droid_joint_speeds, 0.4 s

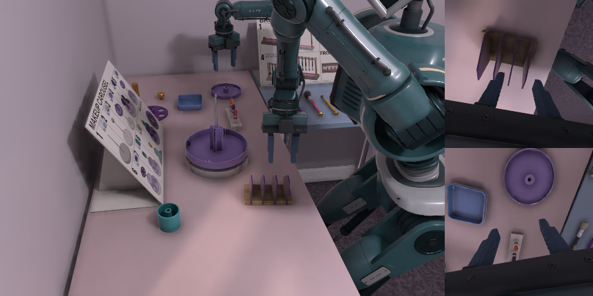R joints 97 65 -98 71 -87 89 -122, 498 -492 906, -1 -2 -100, -79 -61 2, 66. L joints 134 -7 -130 122 -54 53 9, 272 55 874, -3 30 -95, -99 -12 -1, 48. Torso joints 331. Base. Camera 316 856 1441, 12 -82 -56, -99 -14 0

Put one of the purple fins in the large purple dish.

[0.00, 0.00, 0.00, 0.00, 0.00, 0.00, 0.00, 0.40, -0.06, -0.10, 0.06, -0.01, 0.04, 0.19, 0.13, 0.57, 0.001, 0.000, 0.000, 0.000]
